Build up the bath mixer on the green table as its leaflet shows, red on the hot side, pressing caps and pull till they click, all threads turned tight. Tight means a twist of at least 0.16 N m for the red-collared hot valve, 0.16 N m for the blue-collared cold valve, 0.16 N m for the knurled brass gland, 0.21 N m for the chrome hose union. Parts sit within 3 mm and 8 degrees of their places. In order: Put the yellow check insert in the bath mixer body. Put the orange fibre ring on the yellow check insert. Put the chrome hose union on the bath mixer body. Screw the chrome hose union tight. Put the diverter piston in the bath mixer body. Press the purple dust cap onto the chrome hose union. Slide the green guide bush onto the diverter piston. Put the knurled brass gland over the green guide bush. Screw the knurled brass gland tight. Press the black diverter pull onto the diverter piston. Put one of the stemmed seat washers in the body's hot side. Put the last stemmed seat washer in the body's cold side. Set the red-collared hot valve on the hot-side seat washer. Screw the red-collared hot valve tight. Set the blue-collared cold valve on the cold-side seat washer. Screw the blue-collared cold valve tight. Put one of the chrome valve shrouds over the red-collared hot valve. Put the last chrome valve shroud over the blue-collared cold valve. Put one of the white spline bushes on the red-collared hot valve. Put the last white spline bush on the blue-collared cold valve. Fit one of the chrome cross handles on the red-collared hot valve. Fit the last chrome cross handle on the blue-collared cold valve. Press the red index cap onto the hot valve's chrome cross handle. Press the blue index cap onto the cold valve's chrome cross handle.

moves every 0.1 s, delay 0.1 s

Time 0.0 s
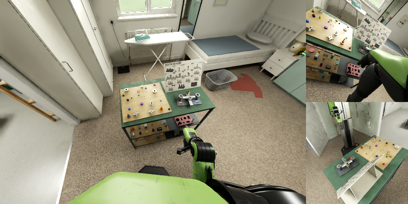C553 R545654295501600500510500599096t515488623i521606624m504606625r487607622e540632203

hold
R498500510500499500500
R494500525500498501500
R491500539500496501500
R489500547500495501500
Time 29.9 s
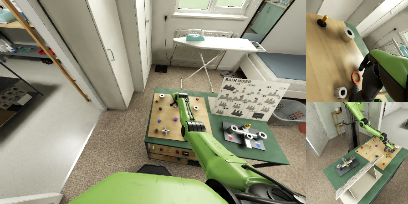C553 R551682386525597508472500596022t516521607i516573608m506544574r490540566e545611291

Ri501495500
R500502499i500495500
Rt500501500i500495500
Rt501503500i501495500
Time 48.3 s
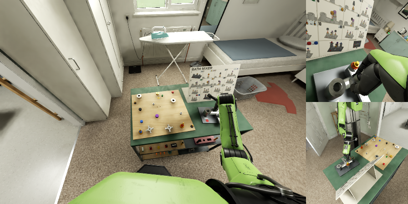C553 R615656350500600500579500561014t515527624i515567625m507544563r490542556e582619263

hold
hold
hold
R506495506500501500500
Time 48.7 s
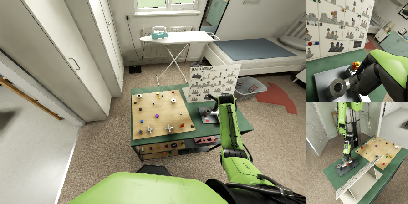C553 R615656351500600500579500561014t515527624i515567625m507544563r490542556e582619263

R513491513500502500500
R521491520
R525496522
R524498520
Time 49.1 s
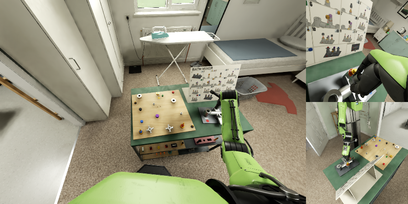C553 R621653356500600500581500559014t515527624i515567625m507544563r490542556e583615268

R518499515
R510499508
hold
hold
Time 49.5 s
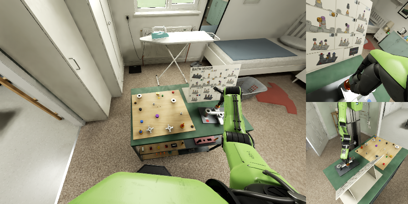C553 R627653362500600500581500559014t515527624i515567625m507544563r490542556e584609276

hold
hold
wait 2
R501499500
hold
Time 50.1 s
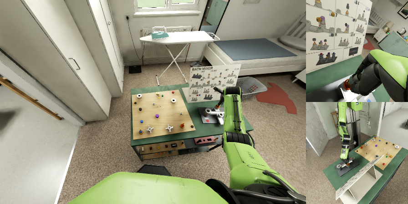C553 R627653362500600500580500559014t515527624i515567625m507544563r490542556e584609276

hold
R500500500500500500500
hold
R499500499
R498502500
R498504500500499500500
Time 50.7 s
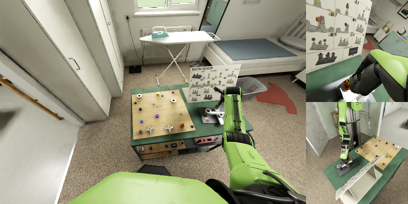C553 R628653361500600500581500559014t515527624i515567625m507544563r490542556e584609276

R498506500
R499506499
R500506499
R500505500500499500500
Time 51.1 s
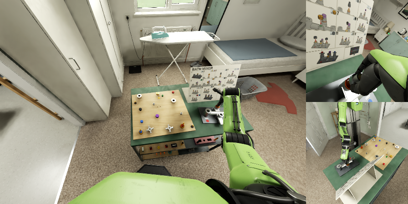C553 R627655361500600500580500560014t515527624i515567625m507544563r490542556e584610276

R500505500
R500505500500499500500
R500506500
R499506500
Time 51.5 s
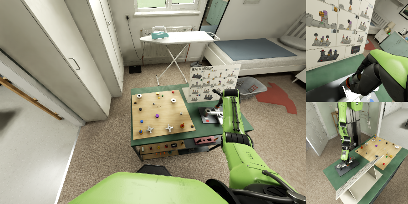C553 R627658361500600500579500561014t515527624i515567625m507544563r490542556e583610276

R499505500500499500500
R500502499
R500500499500500500500
hold
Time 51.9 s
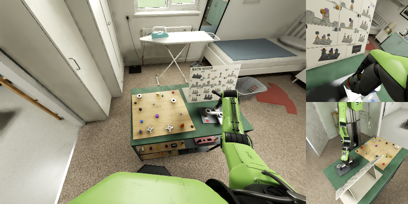C553 R627659362500600500579500562013t515528624i515568625m507544563r490542556e583610276

hold
Rt500512497i502487497m500501499r500501499
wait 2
Rt501507498i501494498m500499502r500499502
Rt500496500i500504500m500499503
Rt498495500i502505500m500499503r500499503
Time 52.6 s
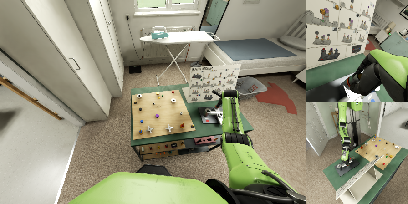C553 R627659361500600500579500561014t515528624i515568625m506545563r490542556e583610276

Rt492497500i507503500m500500503r500499502
Rt486502500i513497500r500499502
Rt484507500i515493500m500500502r500500502
Rt489509500i511491500
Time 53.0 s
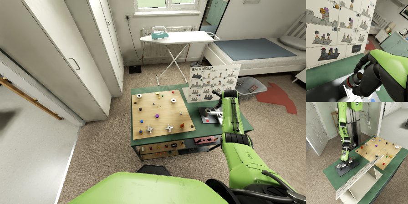C553 R627659361500600500579500561017t505525624i525570625m506544567r490541559e583610276

Rt498511500i502491499m500500502
Rt507513499i495488497r500500501
Rt511514498i492486496
Rt512508499i494490497
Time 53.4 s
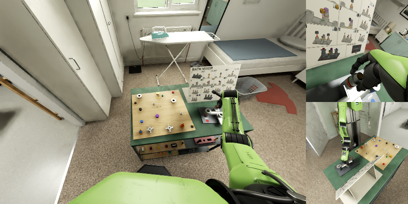C553 R627659361500600500579500561003t499535624i530561625m506544569r490542561e583610276

Rt512508499i494490497r500500501
Rt512508499i493491497
Rt513509498i493491496
R499499500t514510497i493490496m500500501
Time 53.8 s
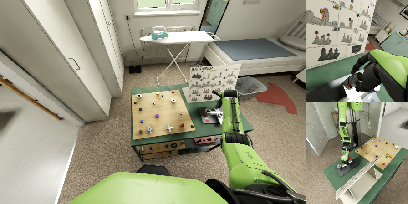C553 R627659361500600500579500561006t502532625i527563625m506544569r490542562e583610276

Rt514511497i493490496
Rt514512496i493488496
Rt512514496i494487496
Rt510515495
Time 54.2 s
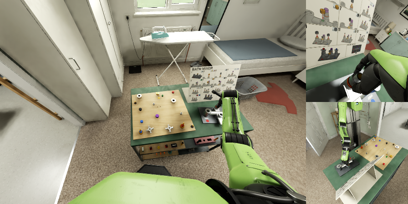C553 R627659361500600500579500561013t511528625i519567625m506544570r490542562e583610276

Rt502499500i497501500
Rt501496500i499504500
Rt499496500i500505500
Rt495498499i505503499
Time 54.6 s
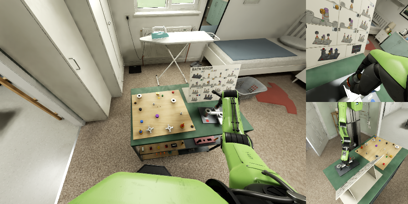C553 R627659361500600500579500561017t515525625i515570625m507544570r490542562e583610276

Rt488501500i511499500
Rt484506500i515494500
Rt486508500i514492500
Rt495510499i506491499
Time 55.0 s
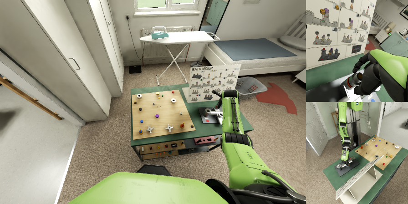C553 R627659361500600500579500561013t498528625i531567625m506544570r490542562e583610276

Rt504512499i497489498
Rt510514499i492486497
R500500500t512509500
Rt512508499i494491497
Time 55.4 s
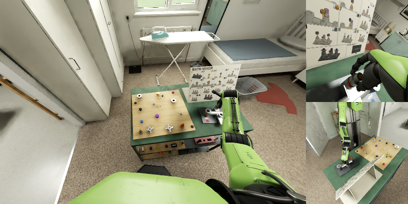C553 R627659362500600500579500561003t499534624i530561625m506544570r490542562e583610276

Rt512509499
Rt513509498i493491496
Rt513510497i493491496
Rt514511497i493490496
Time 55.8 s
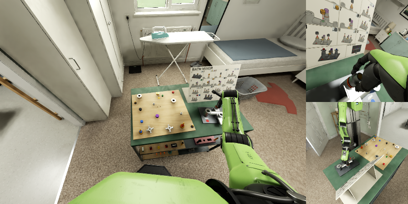C553 R627659362500600500579500561008t503531625i527564625m506544570r490542562e583610276

Rt513512496i493489496
Rt512514496i494488496
Rt510515495i495487496
Rt504500500i496501500
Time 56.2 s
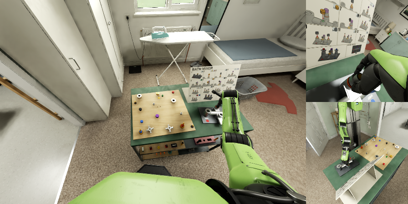C553 R627659362500600500579500561013t512528625i518567625m506544570r490542562e583610276

Rt501497499i498503500
Rt500496500i500505500
Rt498497499i503503499
Rt491500500i509500500
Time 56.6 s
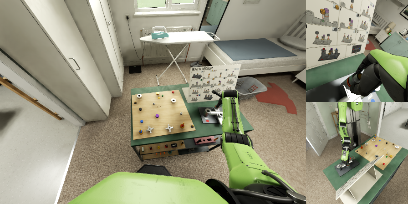C553 R627659361500600500579500561018t514525624i515571625m506544570r490542562e583610276

R500500500t485504500i514496500
Rt484508500i515492500
Rt491509500i509492500
Rt500511500i500490499
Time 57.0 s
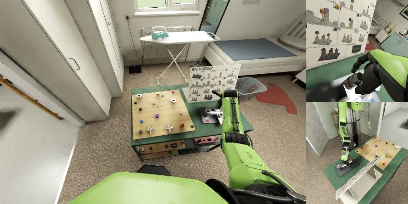C553 R627659361500600500579500561012t498528625i531567625m506544570r490542562e583610276

Rt509513499i494487497
Rt511514498i492486496
Rt512509499i494490497
Rt512508499i494491497
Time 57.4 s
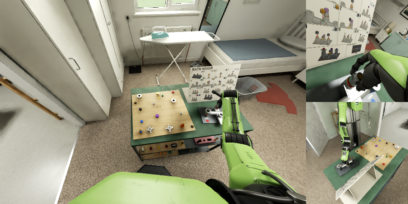C553 R627659361500600500579500561003t500535625i530561625m506544570r490542562e583610276

Rt512508498i493491496
Rt513509498i492491496
Rt514510497
Rt514512497i493490496
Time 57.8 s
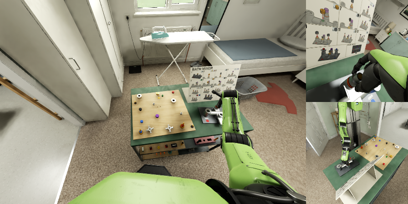C553 R627659362500600500579500561009t503531625i525564625m506544570r490542562e583610276

Rt513513496i494488496
Rt511514496i494488496
Rt509515495
Rt503499499i498502500
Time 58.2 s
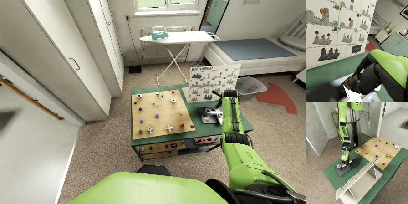C553 R627660361500600500579500561013t514528625i516567625m506544570r490542562e583610276

Rt500496499i499505500
Rt498496500i501505500
Rt493498500i506502500
Rt487502500i513498500
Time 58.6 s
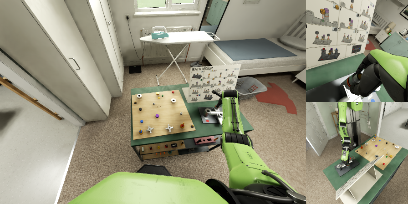C553 R627659361500600500579500561019t514524624i515572625m506544570r490542562e583610276

Rt484507500i516493500
Rt488509500i512491500
Rt496510500i503491499
Rt506513499i496488497
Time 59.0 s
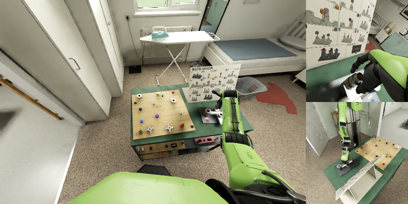C553 R627659361500600500579500561010t497530625i533565625m506544570r490542562e583610276

Rt511514498i492486496
Rt513509499i494490497
R500500500i494491497
Ri494491497
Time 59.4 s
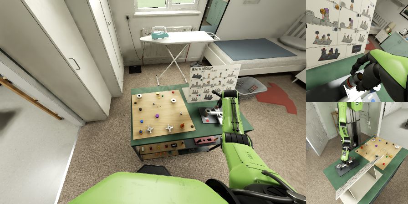C553 R627659361500600500579500561004t500534624i530561625m506544570r490542562e583610276

Rt512509498i493491496
Rt513510497i492491496
Rt514511496i492490496
Rt513513496i493489496
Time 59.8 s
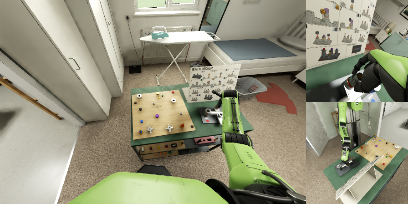C553 R627659362500600500579500561010t505530625i524565625m506544570r490542562e583610276

Rt512514496i495488496
Ri497487496
Rt503500499i497501500
Rt500497499i498504500
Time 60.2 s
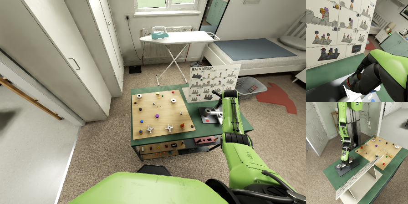C553 R627660361500600500579500561013t515528625i516568625m506544570r490542562e583610276

Rt500496499i500505500
Rt496497500i503503500
Rt490500500i510499500
Rt484505500i515495500
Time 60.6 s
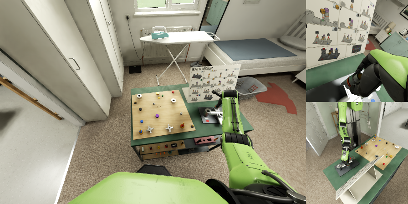C553 R627659361500600500579500561020t513524624i517572625m506544570r490542562e583610276

Rt485508500i515492500
Rt492509500i507491500
Rt503512500i499489499
Rt510514499i493487497
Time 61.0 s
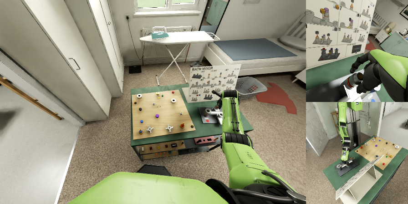C553 R627659361500600500579500561007t497532625i533563625m506544570r490542562e583610276

Rt511513498i492487496
Rt512508499i494491496
Rt512508499i494491496
Rt513508498i494491496
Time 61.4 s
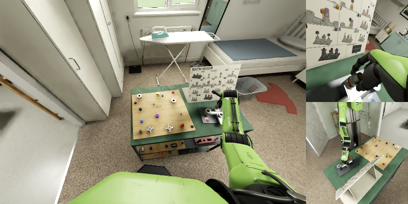C553 R627660361500600500579500561004t500534624i529561625m506544570r490542562e583610276

Rt513510497i493491496
Rt513511497i492490496
Rt513512496i492489496
Rt512513496i493488496
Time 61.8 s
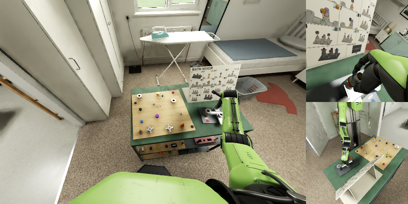C553 R627660361500600500579500561011t507529625i523566625m506544570r490542562e583610276

Rt510515495i495487496
Rt508515495
Rt501498500i498502500
Rt499495500i500505500
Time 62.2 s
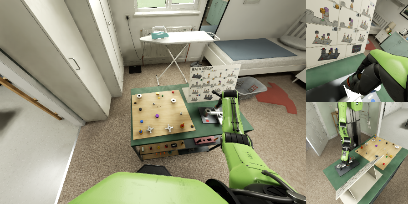C553 R627660361500600500579500561013t516528625i515568625m507544570r490542562e583610276

Rt497496500i502505500
Rt492499500i508502500
Rt486503500i514497500
Rt483507500i515492500
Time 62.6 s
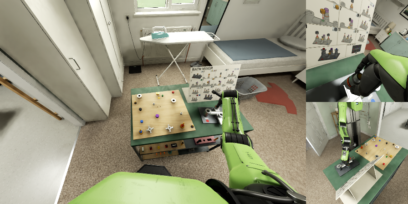C553 R627659361500600500579500561019t511524625i520572625m506544570r490542562e583610276

Rt488509499i510491499
Rt498511499i502490499
Rt508513499i495488498
Rt511514499i492487497
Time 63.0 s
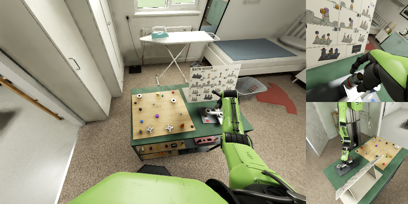C553 R627659361500600500579500561004t498534624i532562625m506544570r490542562e583610276

Rt513509500i494490497
Rt512508499i494491496
Rt513508498i494491496
Rt513509498i493491496
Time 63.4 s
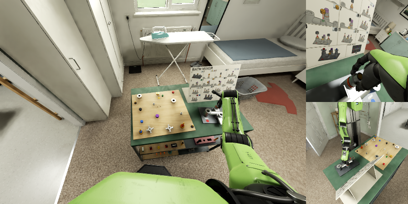C553 R627659362500600500579500561005t501533625i529562625m506544570r490542562e583610276

Rt513510497i492491496
Rt513512496i492490496
Rt512513496i493489496
Rt511514496i495487496
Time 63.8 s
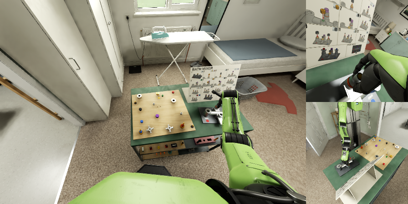C553 R627659361500600500579500561012t509529625i521567625m506544570r490542562e583610276

hold
Rt503499499i498501500
Rt500496499i499504500
Rt499495500i500505500
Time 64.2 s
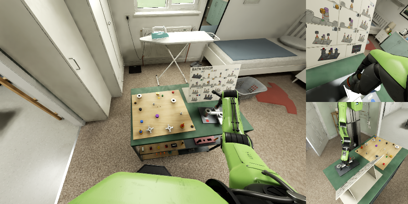C553 R627660361500600500579500561016t515526624i515570625m506544570r490542562e583610276

Rt495497500i505503500
Rt488501500i511499500
Rt484506500i515494500
Rt486509500i513492500
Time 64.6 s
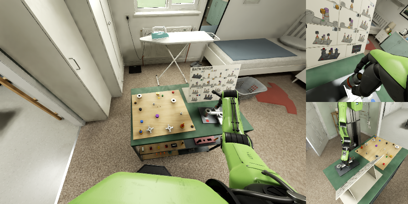C553 R627659361500600500579500561019t507524624i523571625m506544570r490542562e583610276

R500500500t495510500i506491499
Rt505512499i498489498
Rt511514499i493486497
Rt512509499i493490497
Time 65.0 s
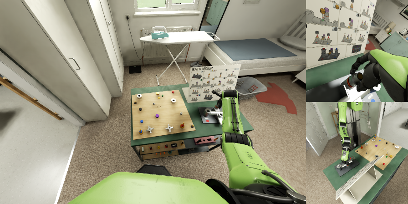C553 R627660361500600500579500561003t499534625i531561625m506544570r490542562e583610276

Rt512508499
Ri493491497
R500500500t512510498i493491496
Rt513510497i493491496
